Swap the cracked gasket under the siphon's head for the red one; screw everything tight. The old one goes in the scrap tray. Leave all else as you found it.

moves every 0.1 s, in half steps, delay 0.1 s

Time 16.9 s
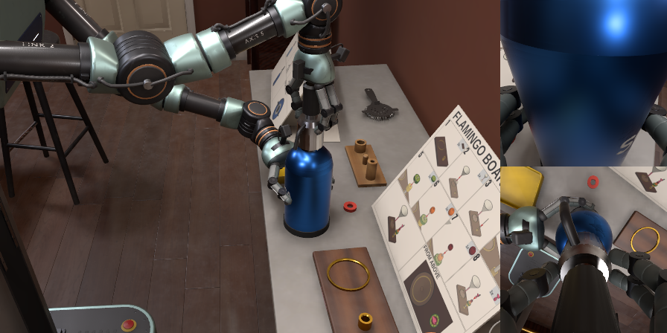C536 R531635478500600500561500421047t500467646i512531646m488532646e455594456 L531679478548526416413500451092t500556646i512447647m488446646e429634536

Rt500519494i500487497m500487497
Rt500525491i500481495m500481495
R494498499500492500500t500524492
R494498499500456500500t500526492i500479495m500480495
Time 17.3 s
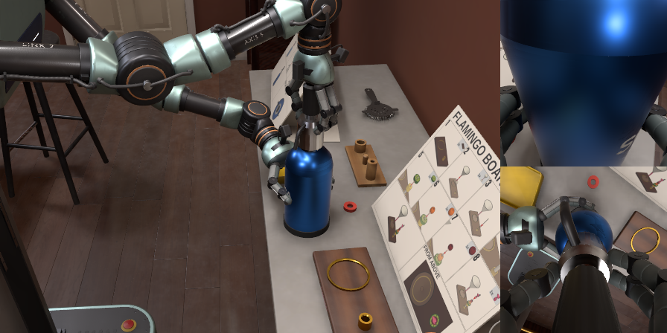C536 R530635478500600499561500421045t500469645i512531646m488531646e455594456 L531679478548526416413500451092t500556646i512447647m488446646e429634536

R495496497502414501500
R495496497502388501500t500525492
R495496497502382501500
R496496500500386500500
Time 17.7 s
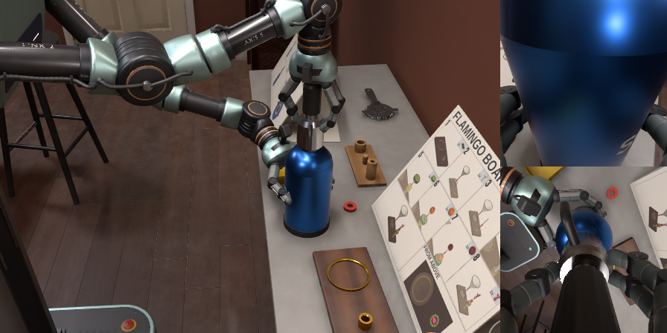C536 R530635478500600500595500470044t500469645i512530646m488530646e455594456 L531679478548526416413500451092t500556646i512447647m488446646e429634536

R496496500500386500500
R496496500500382500500
R496496500502384501500
R496496500502384501500
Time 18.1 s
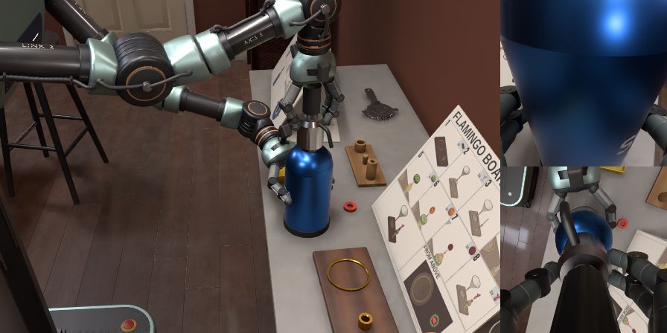C536 R530635478500600500587500550044t500469645i512530646m488530646e455595456 L531679478548526416413500451092t500556646i512447647m488446646e429634536

R496496500500386500500
R495496502500384500500
R495496502500384500500
R495496502500384500500
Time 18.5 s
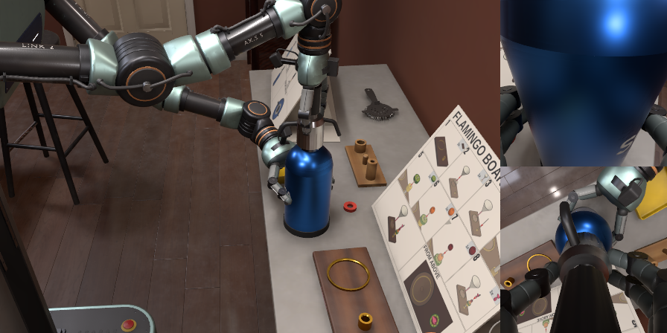C536 R530635478500600500524500597044t500469645i512530646m488530646e455595456 L531679478548526416413500451092t500556646i512447647m488446646e429634536

R495496502500384500500
R495496502498384499500
R495496502498384499500
R493496501500384500500
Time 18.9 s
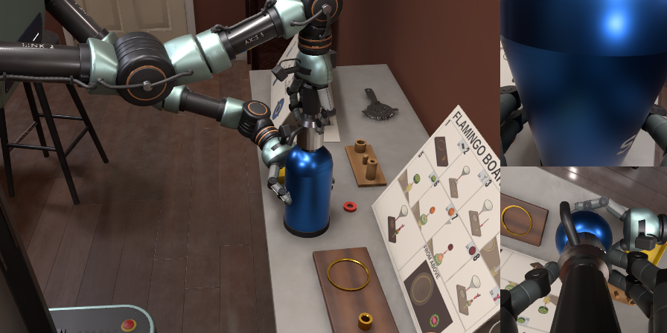C536 R531635477500600500445500584044t500469645i512530646m488530646e455594456 L531679478548526416413500451092t500556646i512447647m488446646e429634536

R493496501500384500500t500520495i500485497m500485497
R493498501500384500500t500507498i500495499m500495499
R493498501500390500500t500499500i500501500m500501500
R493498501500430500500t500498500i500502500m500502500
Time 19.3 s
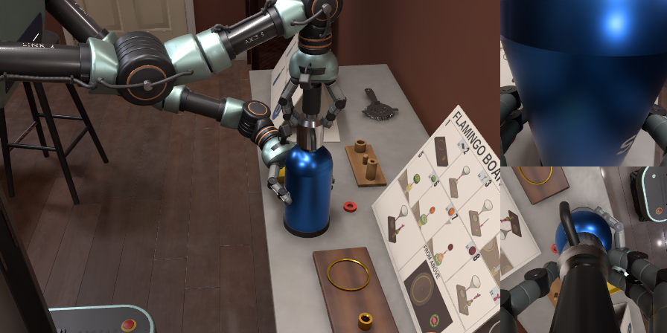C536 R531634478500600500404500527045t500468645i512530646m488530646e455594456 L531679478548526416413500451092t500556646i512447647m488446646e429634536

Rt500498500i500503500m500504500
Rt500497500i500504500m500504500
Rt500494500i500507500m500506500
hold
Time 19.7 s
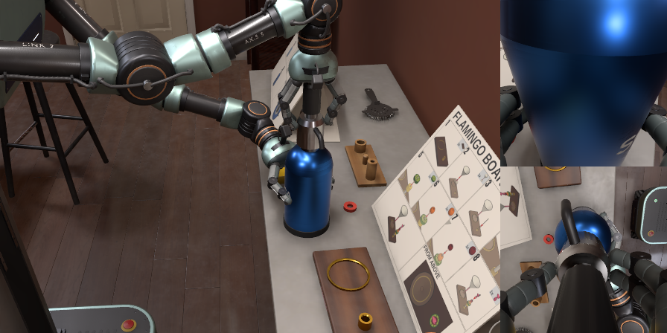C536 R530635478499600500400499496052t500464645i512533646m488534646e455594456 L531679478548526416413500451092t500556646i512447647m488446646e429634536

Rt500497500
R496482500
R496454500
R494440499501520498500
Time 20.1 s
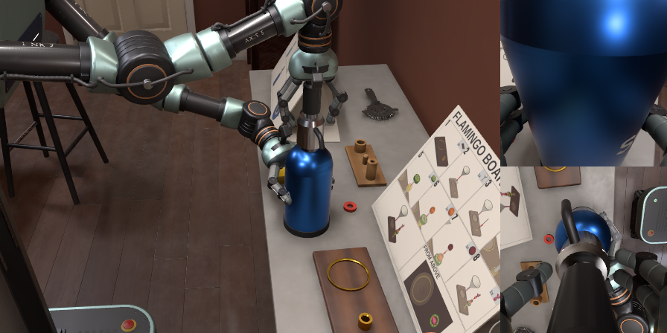C536 R530633478499600500400499496061t500460645i512539646m488538646e455594456 L531679478548526416413500451092t500556646i512447647m488446646e429634536

R494462499501564498500
R495486497500600500500
R496498498499614502500
R496498498500618500500
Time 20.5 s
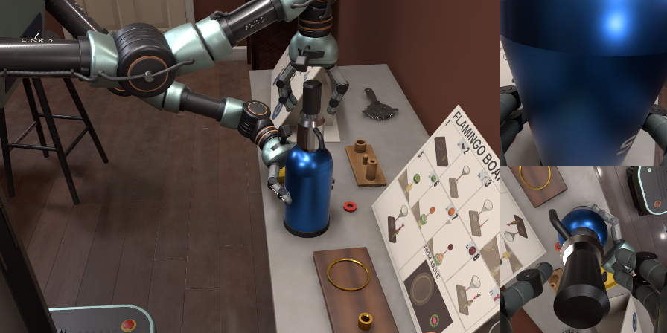C536 R530626478500600500410500543061t500460645i512539646m488538646e456591456 L531679478548526416413500451092t500556646i512447647m488446646e429634536

R494498499500618500500
R492498498500616500500
R494496499498616499500
R494498499498620499500
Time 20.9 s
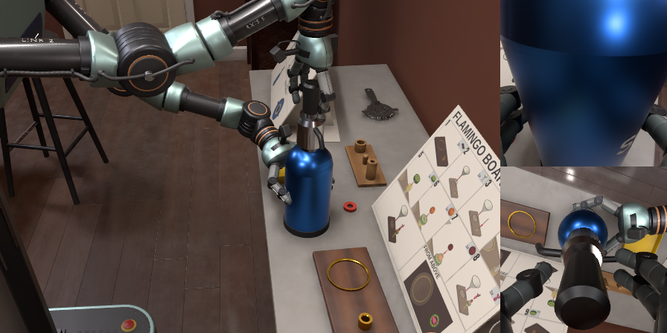C536 R530626478500600500461500592061t500460645i512539646m488538646e456590456 L531679478548526416413500451092t500556646i512447647m488446646e429634536

R496496500500616500500
R494498499500616500500
R495496497500616500500
R494498499500618500500
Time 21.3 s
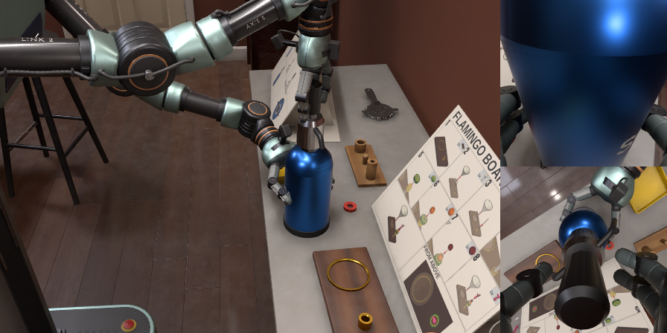C536 R530626478499600500552501586061t500460645i512539646m488538646e456590456 L531679478548526416413500451092t500556646i512447647m488446646e429634536

R496496500501618498500
R494498499499620497500
R494498499500616500500
R494496499500616500500
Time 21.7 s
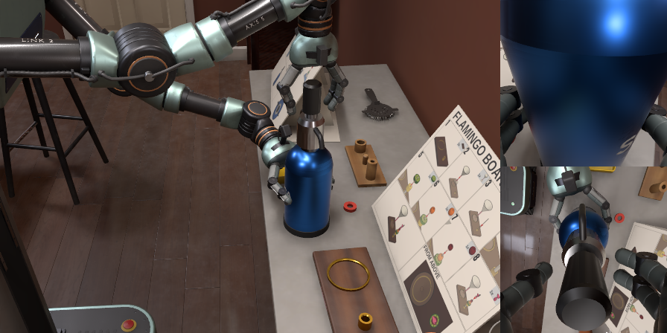C536 R530626478500600500596500528061t500460645i512539646m488538646e456590456 L531679478548526416413500451092t500556646i512447647m488446646e429634536

R496496498500616500500
R494498499500618500500
R494498499500620500500
R494498499500618500500
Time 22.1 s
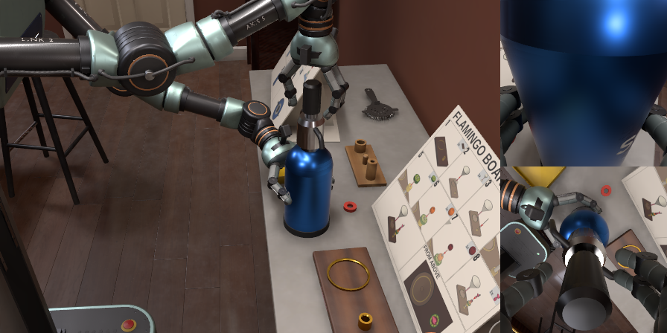C536 R530626478499600500580500440061t500460645i512539646m488538646e457590456 L531679478548526416413500451092t500556646i512447647m488446646e429634536

R494496499498616499500
R495496497498616499500
R494498499500616500500
R496498500501618498500
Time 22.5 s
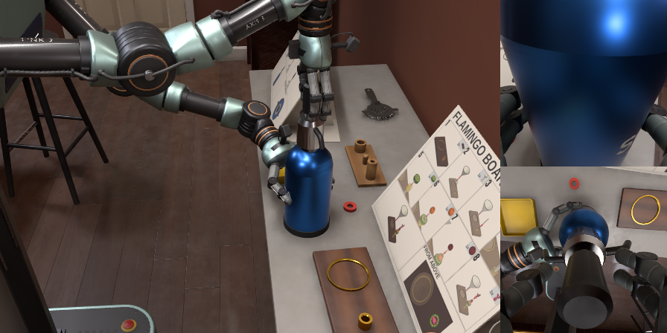C536 R530626478499600500510500400061t500460645i512539646m488538646e456590456 L531679478548526416413500451092t500556646i512447647m488446646e429634536

R496498500500618500500
R494496499500618500500
R495496497498618499500
R494510499498596499500
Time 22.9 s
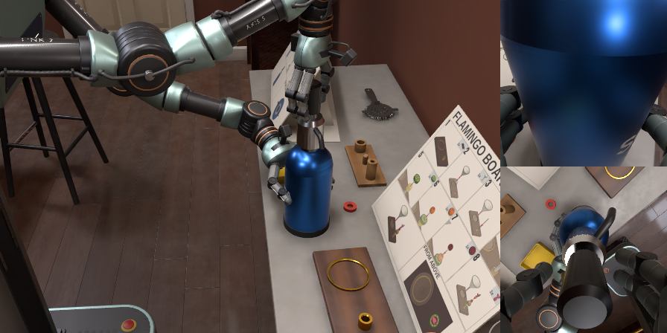C536 R530626478500600500433500426061t500460645i512539646m488538646e457590456 L531679478548526416413500451092t500556646i512447647m488446646e429634536

R496534500500554500500
R494546499t500508500i500493500m500493500
R494534499500502500500t500512500i500488500m500488500
R494514499t500512500i500488500
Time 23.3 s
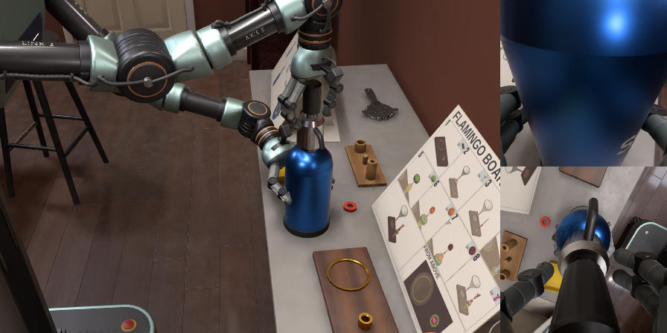C536 R530633478499600500412499452055t500464645i512536646m488535646e456593456 L531679478548526416413500451092t500556646i512447647m488446646e429634536

Rt500501500i500499500m500500501
Rt500510498i500494499m500495499
Rt500520494i500487497m500487497
Rt500525491i500483495m500483495
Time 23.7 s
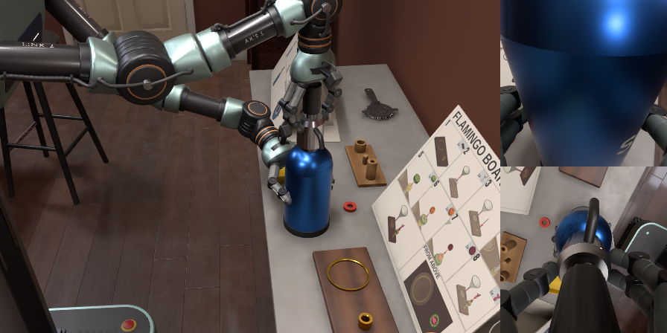C536 R531634478500600500412500453047t500467646i512532646m488531646e455594456 L531679478548526416413500451092t500556646i512447647m488446646e429634536

R494498499500478500500t500524492
R494498499500436500500t500527491i500479495m500480495
R494496499501400498500
R494496499501386498500
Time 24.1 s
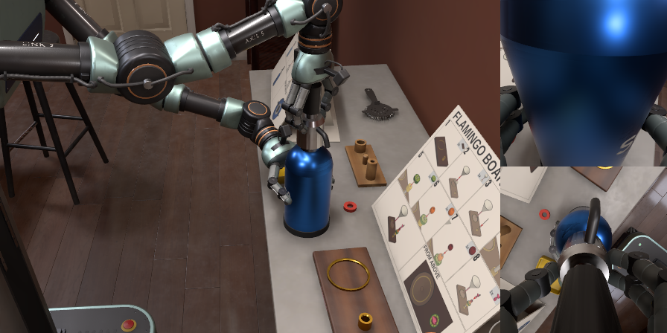C536 R531634478499600500429499429044t500469645i512531646m488530646e455594456 L531679478548526416413500451092t500556646i512447647m488446646e429634536

R494496499500382500500
R494496499500382500500
R494496499502384501500
R494496499503384499500
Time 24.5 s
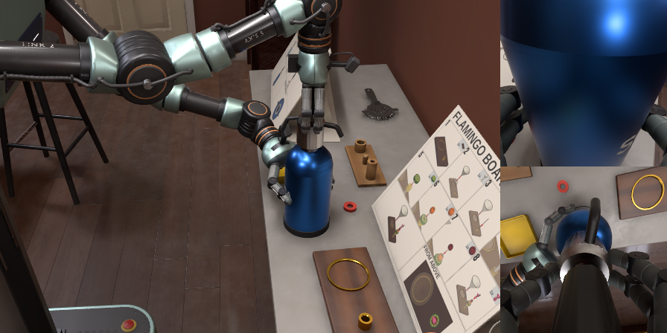C536 R530634478500600499505499400044t500469645i512531646m488530646e455594456 L531679478548526416413500451092t500556646i512447647m488446646e429634536

R496496498503384499500
R496496500501382498500
R496496500500380500500
R496496500500382500500
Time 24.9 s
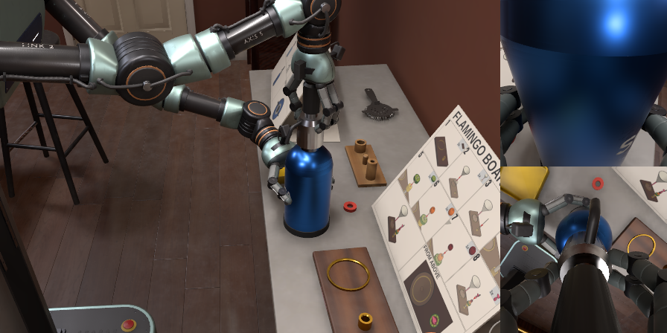C536 R530634478500600500576499435044t500469645i512531646m488530646e455594456 L531679478548526416413500451092t500556646i512447647m488446646e429634536

R496496500502380501500
R496496500502384501500
R496496500502382501500
R495496502500384500500
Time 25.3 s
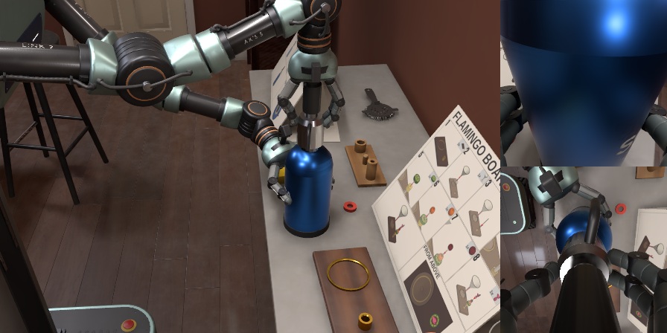C536 R530634477500600500599500514044t500469645i512531646m488530646e455594456 L531679478548526416413500451092t500556646i512447647m488446646e429634536

R495498502500384500500
R495496502499382502500
R495496502499380502500
R495498502500382500500
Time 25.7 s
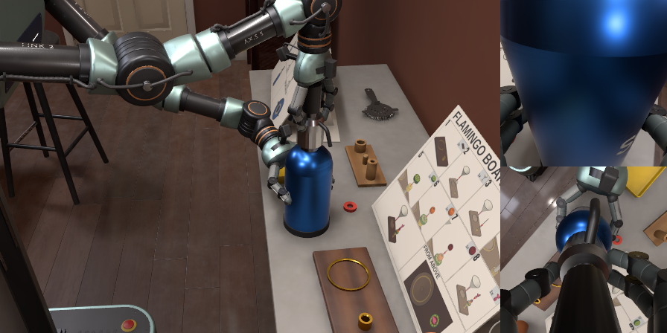C536 R531634477500600500557500582044t500469645i512531646m488530646e455594456 L531679478548526416413500451092t500556646i512447647m488446646e429634536

R493498501500382500500
R493496501500382500500
R493498501499380502500
R493498501498382499500
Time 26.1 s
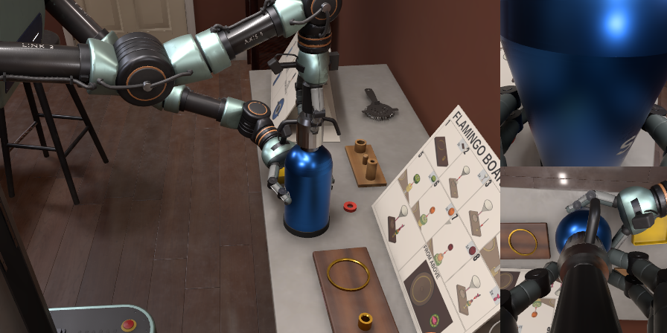C536 R531634478500600501477499597044t500469645i512531646m488530646e455594456 L530679478548526416413500451092t500556646i512447647m488446646e429634536

R493496501498382499500
R493496501500384500500
R493498501500384500500t500515497i500489498m500489498
R494498499500382500500t500501500i500499500m500499500
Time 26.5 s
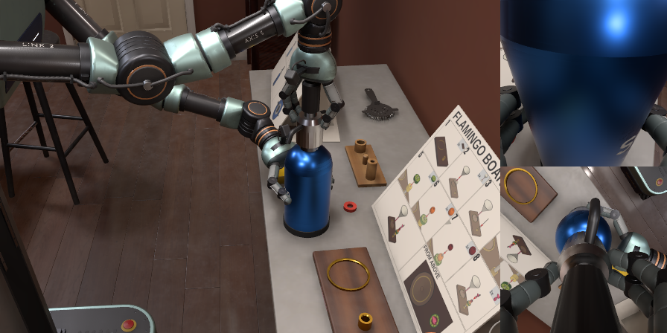C536 R530634478500600500413499549044t500469645i512531646m488530646e455594456 L530679478548526416413500451092t500556646i512447647m488446646e429634536

R494498499498402499500t500499500i500501500m500501500
R494498499500444500500t500498500i500503500m500503500
Rt500498500i500504500m500504500
Rt500495500i500507500m500507500
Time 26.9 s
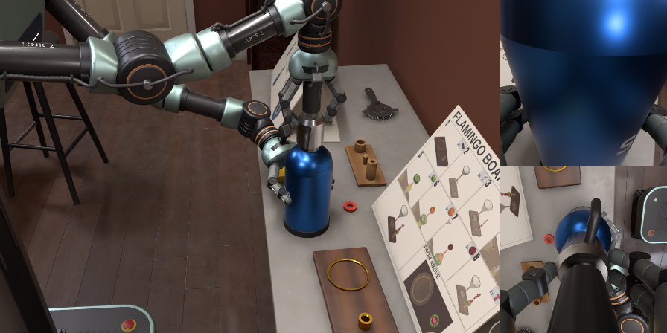C536 R530634478499600500400499496050t500465645i512533646m488532646e455594456 L531679478548526416413500451092t500556646i512447647m488446646e429634536

Rt500494500i500505500
Rm500505500
R496494500t500498500
R496472500i500501500
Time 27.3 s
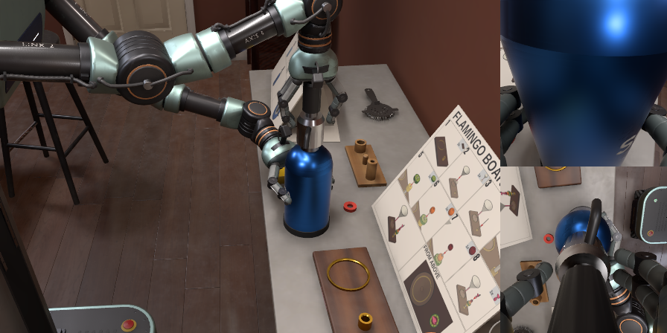C536 R530634478499600500400499496061t500460645i512538646m488538646e455594456 L531679478548526416413500451092t500556646i512447647m488446646e429634536

R494444499498504499500
R494446499499534497500
R494474499500576500500
R494494499500600500500
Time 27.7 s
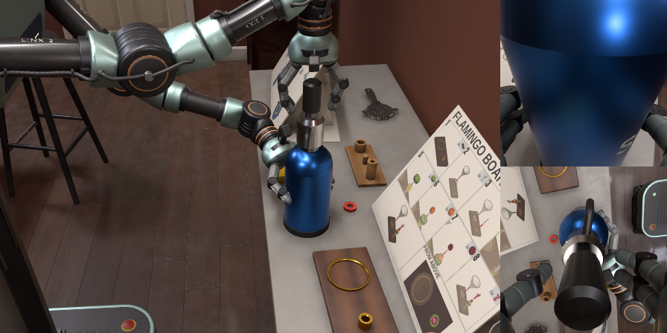C536 R530626478500600500401500512062t500460645i512538646m488539646e456590456 L530679478548526416413500451092t500556646i512447647m488446646e429634536

R496498498500606500500
R494498499500608500500
R494498499500608500500
R494498499500606500500
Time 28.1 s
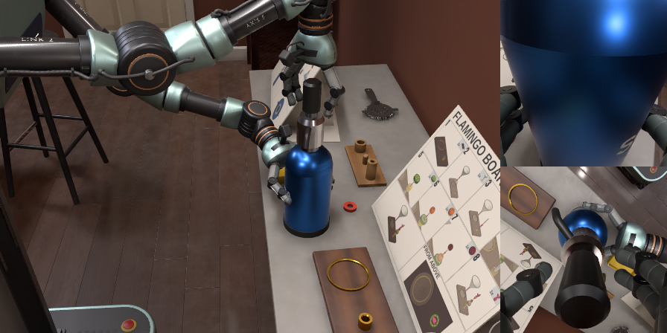C536 R530626478500600500436500577062t500460645i512539646m488539646e457590456 L531679478548526416413500451092t500556646i512447647m488446646e429634536

R496498500500606500500
R495496497500608500500
R495496497500610500500
R494498499498610499500
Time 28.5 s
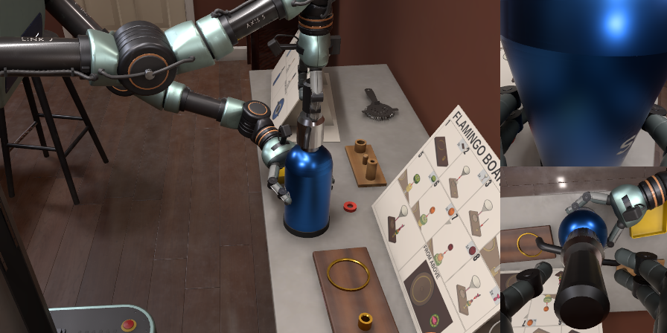C536 R530626478500600500507500600062t500460645i512539646m488539646e457590456 L531679478548526416413500451092t500556646i512447647m488446646e429634536

R494498499498606499500
R494498499500610500500
R494496499501608498500
R496496500501608498500
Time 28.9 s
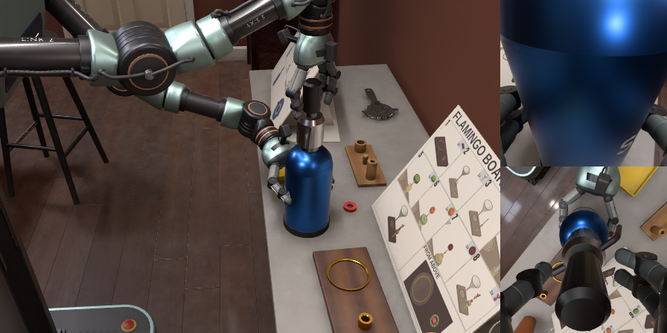C536 R530626478499600500575500566062t500460645i512539646m488539646e457590456 L531679478548526416413500451092t500556646i512447647m488446646e429634536

R496498500500606500500
R494498499500606500500
R494496499500608500500
R494498499500608500500
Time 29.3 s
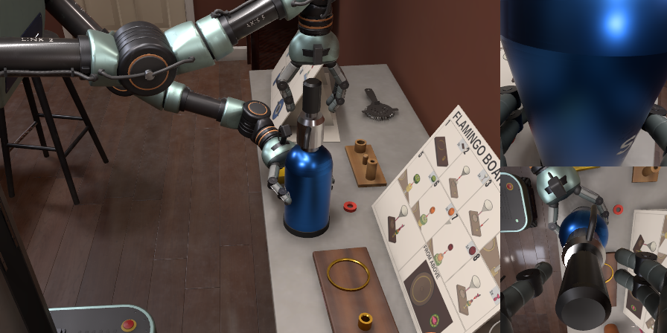C536 R531626478500600500600500506062t500460645i512539646m488539646e457590456 L531679478548526416413500451092t500556646i512447647m488446646e429634536

R496498498500606500500
R494520499500574500500
R494542499500534500500t500503500i500498500m500498500
R494546499t500511500i500489500m500489500
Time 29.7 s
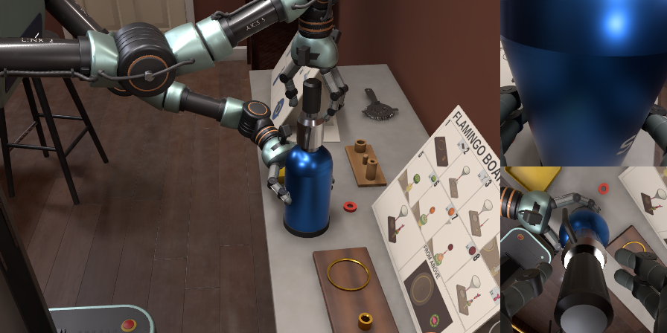C536 R530629478499600500580501440062t500460645i512539646m488539646e456590456 L531679478548526416413500451092t500556646i512447647m488446646e429634536

R496524500t500512500i500488500m500488500
Rt500505500i500497500m500497500
R494498499t500507498i500496499m500496499
Rt500518495i500488497m500489497
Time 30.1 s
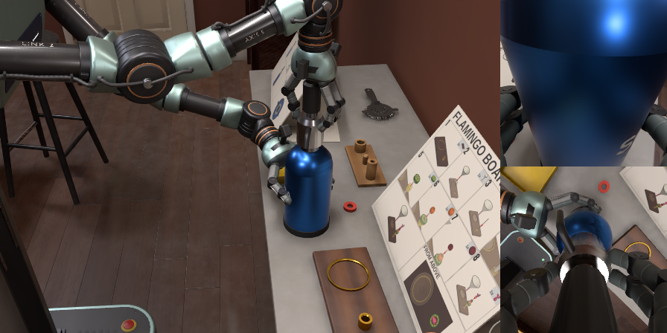C536 R530633478499600500579501439048t500467646i512532647m488532647e456593456 L530679478548526416413500451092t500556646i512447647m488446646e429634536

Rt500526491i500480495m500481495
R496498498499498497500t500524492
R496498498499466497500t500526491i500479495m500480495
R496496498500426500500
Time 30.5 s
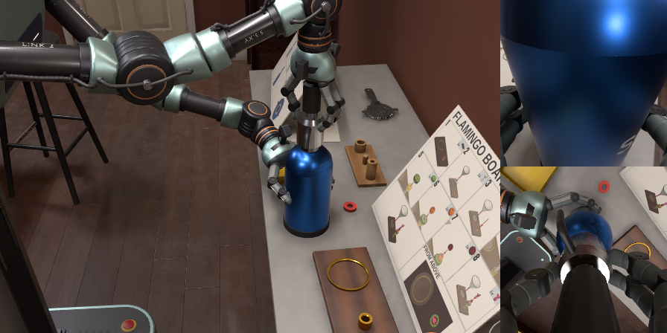C536 R530634478500600500580500440045t500469645i512531646m488531646e455594456 L530679478548526416413500451092t500556646i512447647m488446646e429634536

R496496498500400500500
R496496500500392500500
R496496500500390500500
R496496500500392500500
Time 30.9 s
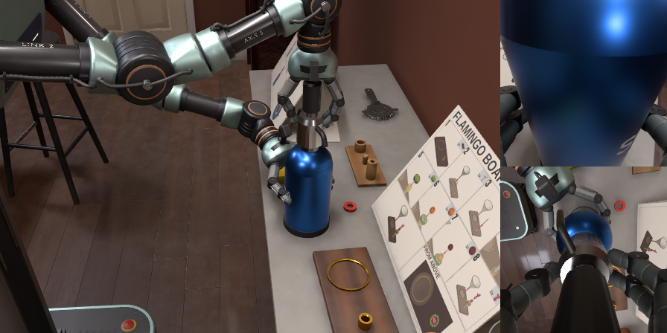C536 R530634478500600500600500505045t500469645i512531646m488530646e455594456 L530679478548526416413500451092t500556646i512447647m488446646e429634536

R496496500500392500500
R496496500500392500500
R496494500500392500500
R496494500502392501500
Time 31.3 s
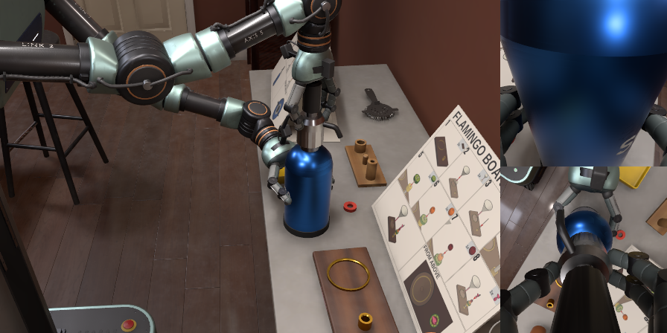C536 R530634477500600500576500565045t500469645i512531646m488530646e455594456 L531679478548526416413500451092t500556646i512447647m488446646e429634536

R495494502500394500500
R495494502500392500500
R495494502500392500500
R495494502500394500500
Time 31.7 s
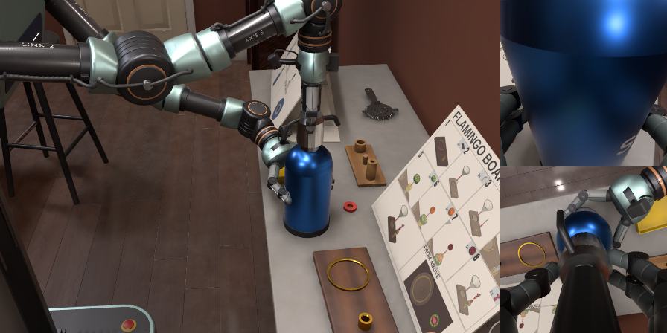C536 R530633477499600500501500600045t500469645i512531646m488530646e455594456 L530679478548526416413500451092t500556646i512447647m488446646e429634536

R495494502501392498500
R495494502501392498500
R495494502500392500500
R495494502500394500500
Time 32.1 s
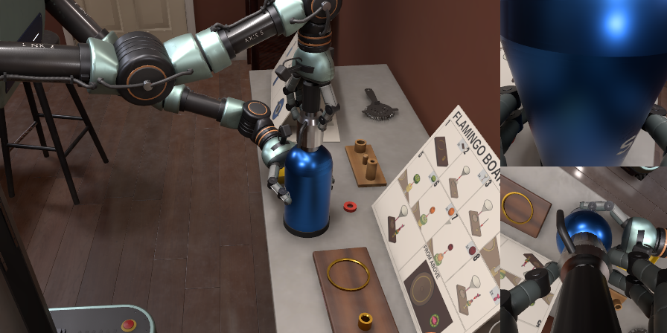C536 R531633477500600500432500573045t500469645i512531646m488530646e455594456 L530679478548526416413500451092t500556646i512447647m488446646e429634536

R493494501500394500500
R493492501500394500500
R493488501500428500500
R493482501500470500500
